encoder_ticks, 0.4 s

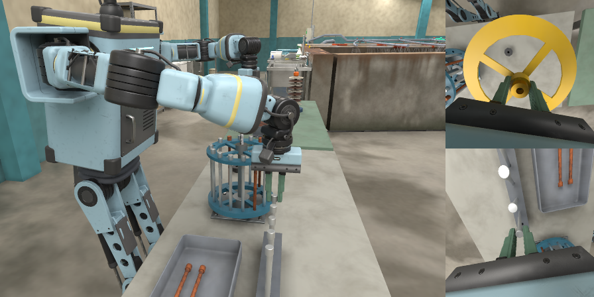R joints 97 37 -106 75 94 -74 -53, 541 -271 205, 0 0 -100, -100 -2 0, 15. L joints 94 68 -81 112 91 -96 25, 393 361 325, -1 0 -100, 33 95 0, 37. Torso joints 517. Base. Camera 560 -950 571, -20 92 -34, 98 20 -1
3151,2466,839,2901,3116,1209,1440,15,3115,2826,1125,3326,3086,953,2332,37,517,0,0,2048

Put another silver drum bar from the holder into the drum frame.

3181,2475,844,2917,3130,1181,1444,0,3116,2826,1126,3326,3087,951,2332,28,517,0,0,2048
